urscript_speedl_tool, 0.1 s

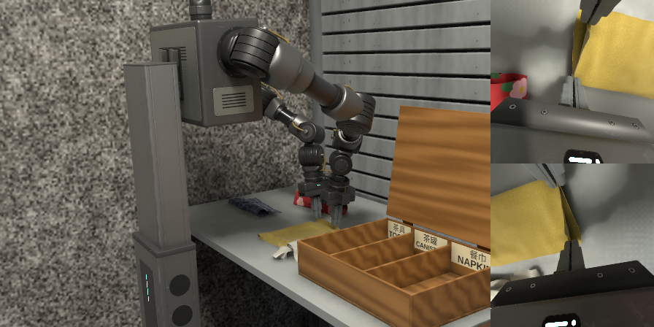R 270 604 1832, -9 99 9, 87 3 49, 2. L 220 604 1924, 5 99 -10, -87 0 -49, 2. Base. Camera 639, -1 21 98, 100 6 0

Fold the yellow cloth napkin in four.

speedl(in_tool([0.012, -0.010, -0.069, -0.09, 0.00, -0.02]), a=5) # right
rq_move(255) # right
speedl(in_tool([0.010, 0.011, -0.065, 0.00, 0.00, 0.00]), a=5) # left
rq_move(255) # left
set_base([0.000, 0.000, 0.00])
